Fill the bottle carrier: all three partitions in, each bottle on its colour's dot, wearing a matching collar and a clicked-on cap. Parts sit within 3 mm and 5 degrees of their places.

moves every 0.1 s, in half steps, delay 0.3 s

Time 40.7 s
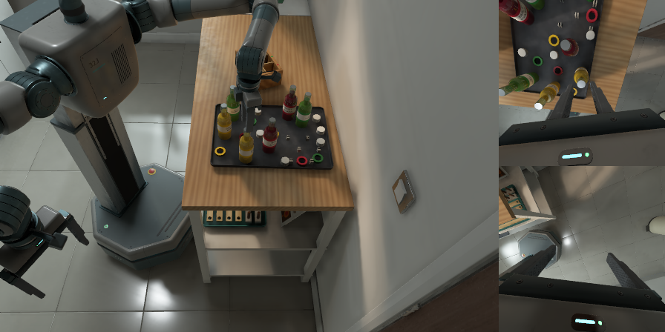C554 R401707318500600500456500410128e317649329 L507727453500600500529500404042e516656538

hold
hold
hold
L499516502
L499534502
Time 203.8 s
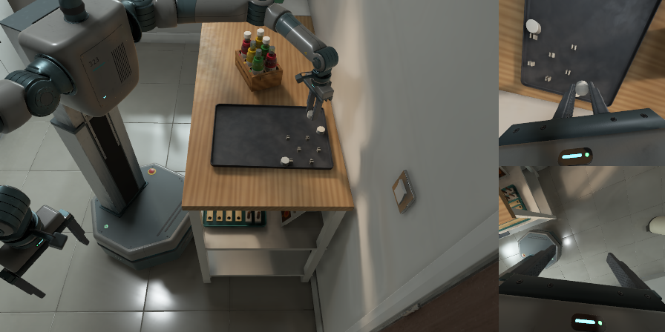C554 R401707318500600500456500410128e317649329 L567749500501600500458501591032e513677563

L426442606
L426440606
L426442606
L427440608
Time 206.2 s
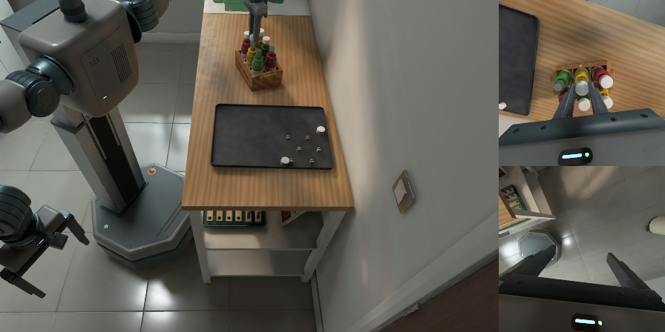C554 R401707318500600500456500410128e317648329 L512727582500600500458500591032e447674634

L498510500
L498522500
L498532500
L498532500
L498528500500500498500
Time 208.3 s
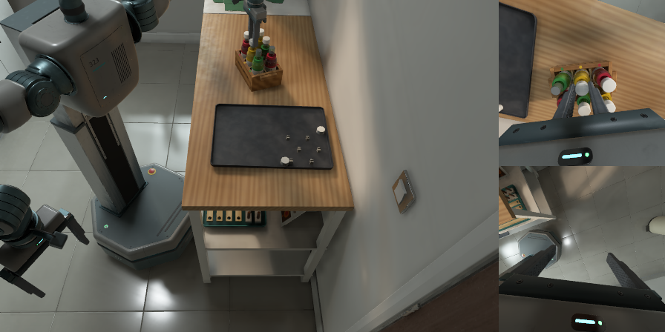C554 R401707318500600500456500410128e317648329 L512732582500600500458500591032e446673634

L498496500
L498498500
L498502500
L498506500500500500511
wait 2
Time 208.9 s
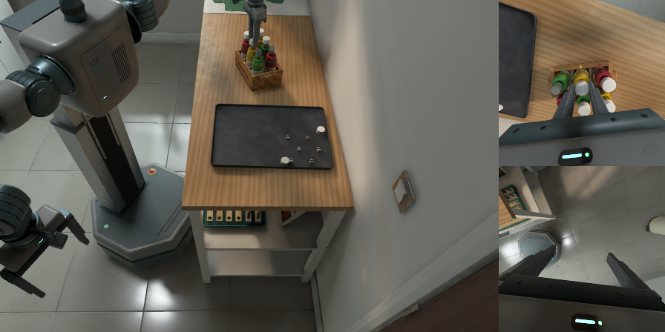C554 R401707318500600500456500410128e317648329 L512732582500600500458500591032e446673634

hold
L498496500
L498478500
L500452498500500500506
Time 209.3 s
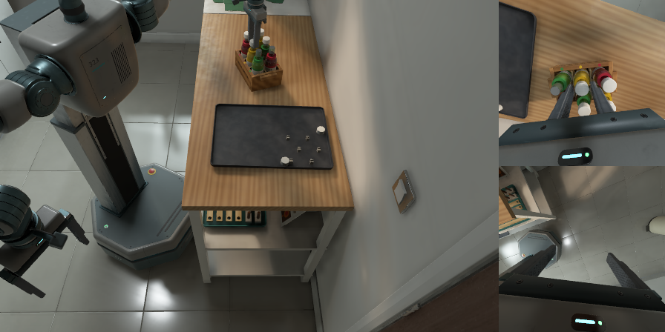C554 R401707318500600500456500410128e317648329 L512733582500600500458500591043e446673634

L509422486
L524404470
L548414441500502500500
L567440418500504500500
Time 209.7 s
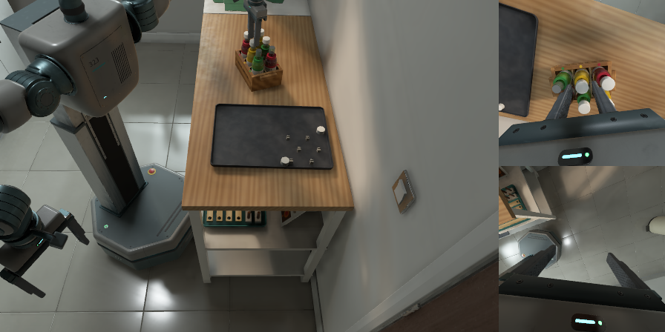C554 R401707318500600500456500410128e317648329 L513726581500600500458500591049e447673634

L578486403500506500500
L581522401500506500500
Re498500500 L579548401500506500500e601490433
L579558401500506500500e596494430
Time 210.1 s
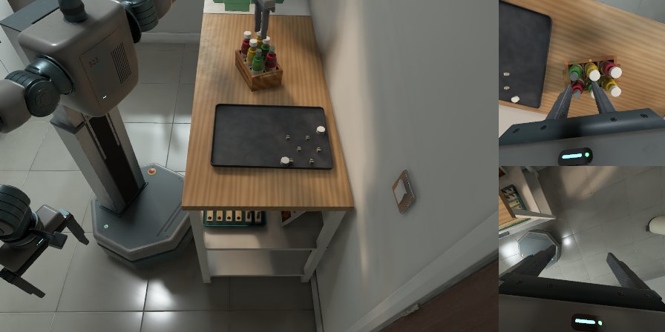C554 R401707318500600500456500410128e317648329 L524716567500600500460500592049e463670626

L579562401500508498500e593494425
L581564401500508498500
L581566401500508498500
L581566401500508498500
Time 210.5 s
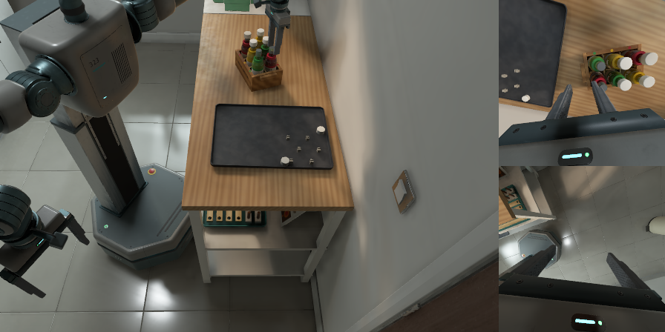C554 R401707318500600500456500410128e317648329 L538726551499600500464499593049e480669615

L580566403499508496500
L580566403499508496500
L580566403499508496500
L581564401500508498500e568522387
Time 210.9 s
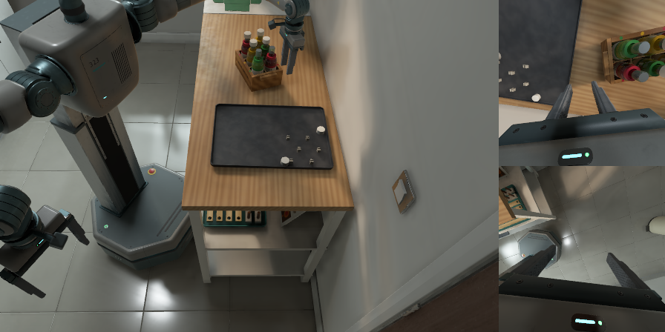C554 R401707318500600500456500410128e317648329 L550735536499600500467499595049e495670600

L581566401500508498500e564522380
L581564401500508498500
L582566403499506496500
L580564405499506496500
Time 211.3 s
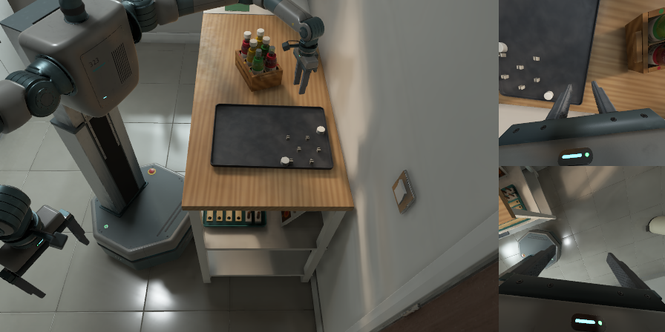C554 R401707318500600500456500410128e317648329 L565748517499600500472499596049e506674581

L577564410
L571560417499504496500
L557550435
L541538455
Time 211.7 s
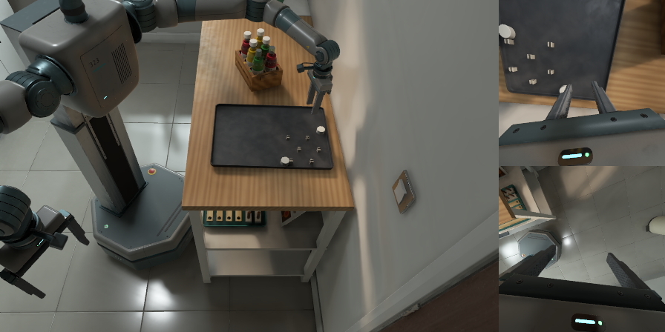C554 R401707318500600500456500410128e317649329 L577758502499600500475500597049e514679559

L522522478
L511510493500502498500
hold
L500500502
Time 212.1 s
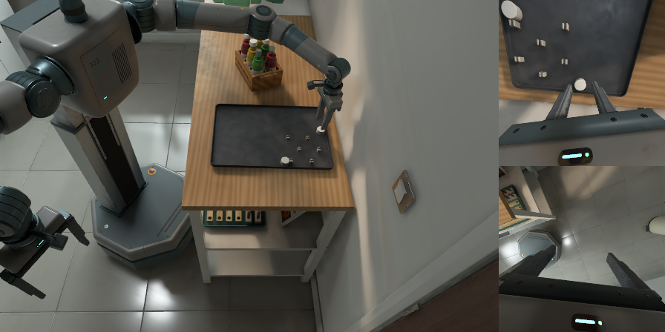C554 R401707317500600500456500410128e317649329 L585765492499600500476500597049e516684543

hold
hold
L499498502
L499500502
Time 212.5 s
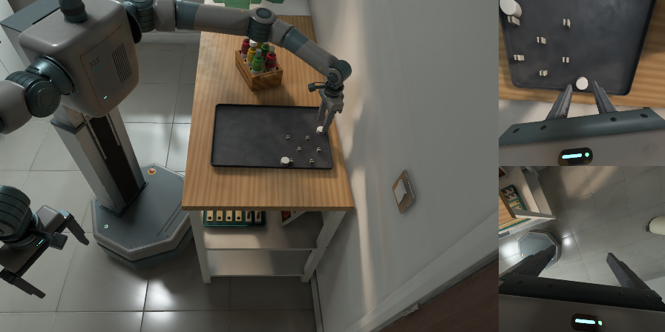C554 R401707318500600500456500410128e317649329 L585766492500600500477500597049e517684541

L499518504
L497536505
L497548503
L499546502
L499530502
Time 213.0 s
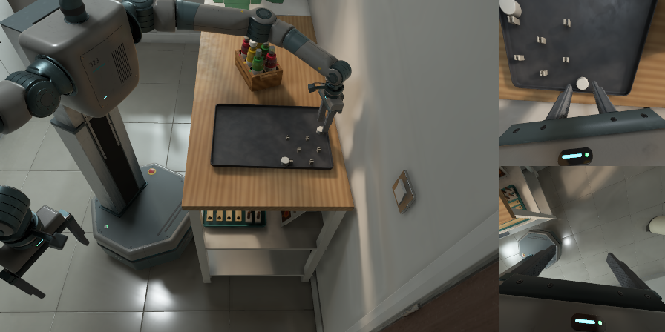C554 R401707318500600500456500410128e317649329 L585768492500600500477500597049e516686541

hold
hold
L499500502500500498460
L499500502500500500460
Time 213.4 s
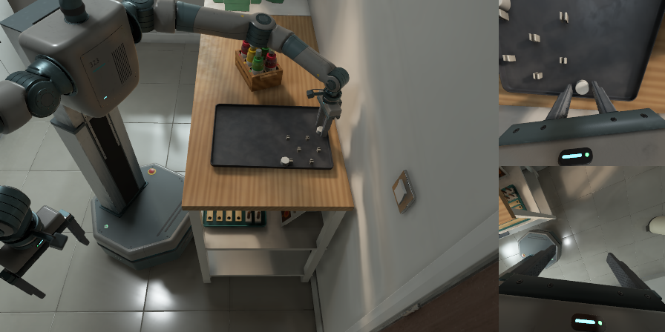C554 R401707318500600500456500410128e317649329 L585774492500600500477500597049e516689540

L499500502500500500468
hold
L499494502
L497476503
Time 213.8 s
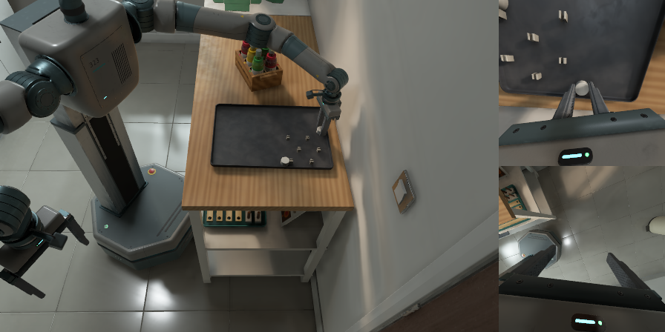C554 R401707318500600500456500410128e317649329 L585774493500600500477500597032e516689540

L494450508
L483424525
L470406546500498500500
L453404573
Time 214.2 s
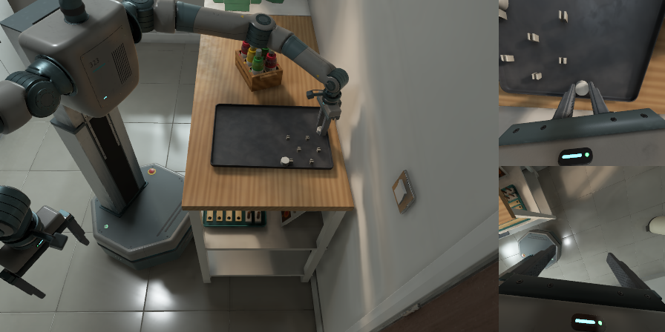C554 R401707318500600500456500410128e317649329 L585771493500600500477500597032e516688541

L441408590
L433416600499496502500
L430418603
L430418605500496502500
